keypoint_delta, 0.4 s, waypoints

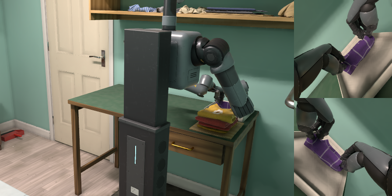R 601 559 1750, 17 95 26, 36 -30 88, 0, tips 16 46 121, 24 57 125, 6 54 124, -13 50 121. L 488 562 1822, 16 95 26, -75 29 -60, 0, tips 17 -44 121, 24 -57 124, 6 -57 125, -13 -52 121. Base. Camera 637, 1 29 96, 100 -3 0

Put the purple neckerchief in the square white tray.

R496511495497502491497504491t504522489i499482492m500493496r500500500 L496511496495503490496504491t505478489i499516493m500509495r500500500 B500500500
